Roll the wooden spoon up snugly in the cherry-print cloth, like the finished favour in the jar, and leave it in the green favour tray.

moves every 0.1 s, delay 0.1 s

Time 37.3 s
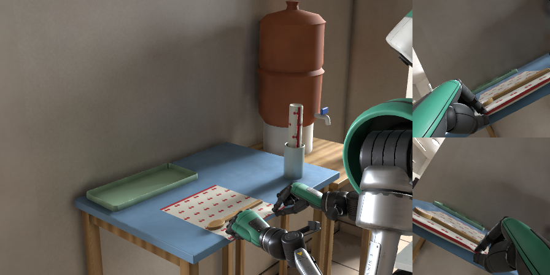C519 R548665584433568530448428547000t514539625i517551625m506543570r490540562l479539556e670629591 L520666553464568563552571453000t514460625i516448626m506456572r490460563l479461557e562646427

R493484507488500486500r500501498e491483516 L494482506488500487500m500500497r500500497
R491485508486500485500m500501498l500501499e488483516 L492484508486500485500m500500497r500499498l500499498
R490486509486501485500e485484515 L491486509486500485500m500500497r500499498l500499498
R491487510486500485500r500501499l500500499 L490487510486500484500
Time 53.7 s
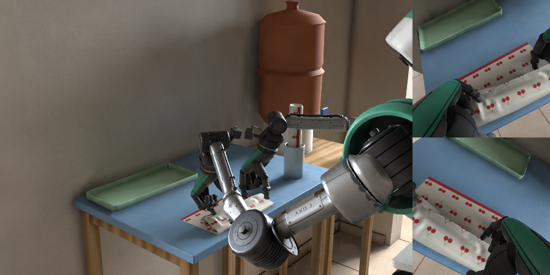C519 R534660596513590458432539562040t515509625i515584625m506544574r490540566l479539559e631609601 L510656564543590492568462438040t515491624i515416626m507456574r490460566l478461559e525627472

R501505499 L498513502
R503504497501500501500 L502508498501500501500e500501494
R506503494502500503500 L507504494503500503500
R510503491504500504500 L510502490506500507500
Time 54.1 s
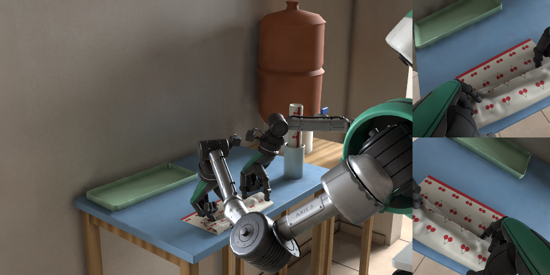C519 R535661595512590459431537562040t515509625i515584625m506544574r490540566l479539559e631609601 L510661564542590492568463438040t515491624i515416626m507456574r490460566l478461559e525628471

R512503489504500505500 L512504488508500510500
R513504488504500505500 L513504487510500512500
R513504489504500505500 L513505488511500512500
R511503490504500504500 L512505489511500512500
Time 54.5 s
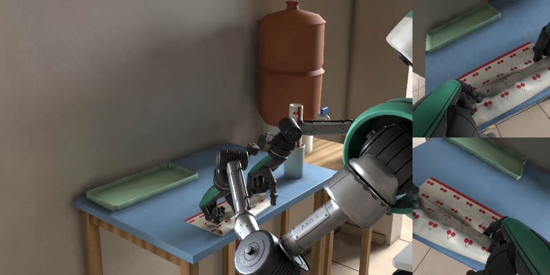C519 R539662592504593465429528565040t515509625i515584625m506544574r490540566l479539559e639611602 L514662559529596504573481434040t515491624i515415626m507456574r490460566l478461559e527632460

R509503491503500503500 L510506491511500512500
R507503493502499502500 L508506493511500512500
R506502495502499502500 L506505495510500511500
R504498496506500506500 L504505496510500511500
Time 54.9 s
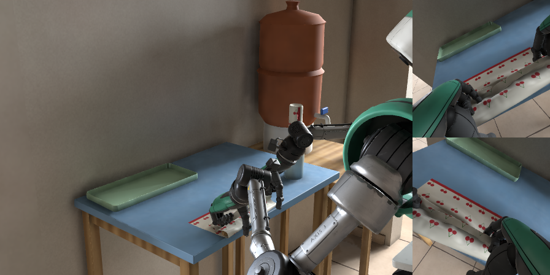C519 R542662589499595470427520565040t515509625i515585625m506544574r490540566l479539559e645612603 L518665557511597521574506433040t515491624i515415626m507456574r490460566l478461559e532636445

R503493497510500511500e516499503 L503506497510500511500
R504488496512500514500e519498503 L503507498509500510500e509503483
R506487495513500514500 L502506498508500509500
R508493492513500515500 L500504499508499508500
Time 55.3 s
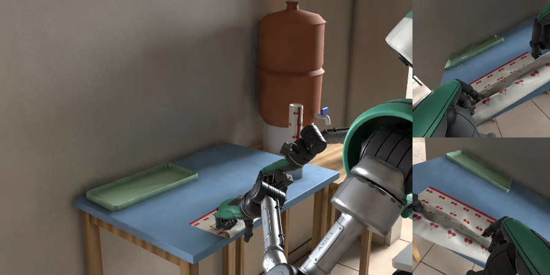C519 R543659588483597486426497567040t515509625i515584625m506544574r490540566l479539559e652612604 L518667556497594533571525435040t515491624i515415626m507456574r490460566l478461559e536637438

R510500490513500515500 L501504499507500507500
R511505490513500515500 L501503500504500505500
R509507491513500514500
R506509493513500514500
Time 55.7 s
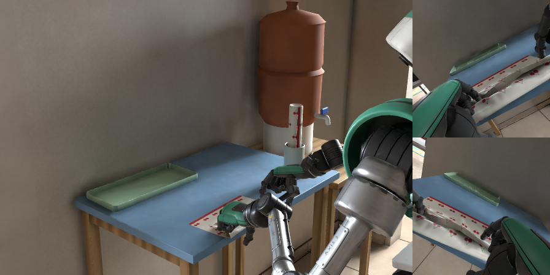C519 R546659585465594501429472564040t515509625i515584625m506544574r490540566l479539559e659615602 L518668556490591539569534437040t515491624i515415626m507456574r490460566l478461559e539638436

R504509496513500515500
R503509497514500515500e511513490
R502510498514500515500
R500509499513500515500
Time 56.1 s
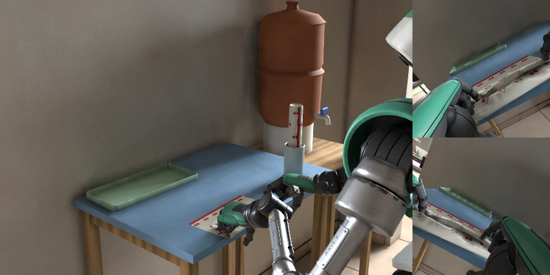C519 R547662584447583518437447557040t515509625i515584625m506544574r490540566l479539559e665621598 L518668556490592539570534437040t515491624i515415626m507456574r490460566l478461559e539638436

R499509500512500514500
R499506501508500509500
hold
R500500500
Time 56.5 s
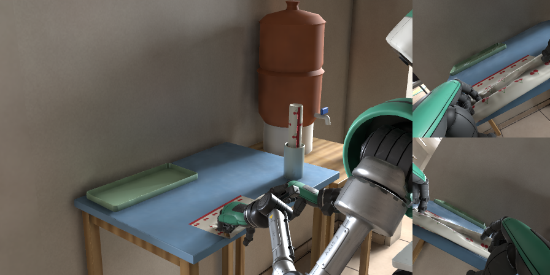C519 R546665585435570528447431549040t515509625i515584625m506544574r490540566l479539559e666626594 L518668556490592539570534437040t515491624i515415626m507456574r490460566l478461559e539638436

hold
R500500500
R501503499499500499500
R503506498498500497500
R503508497498500497500
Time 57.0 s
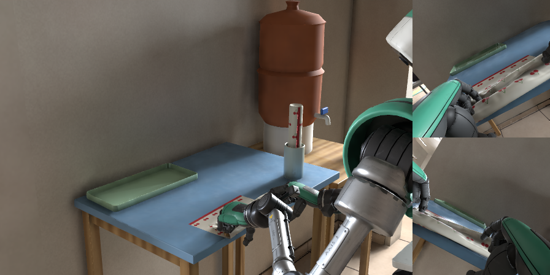C519 R547666584436572528446432549040t515509625i515584625m506544574r490540566l479539559e666626593 L518668556490592539570534437040t515491624i515415626m507456574r490460566l478461559e539638436

R503509498498500498500
R502508498498500498500
R502506498498500498500
R503504497
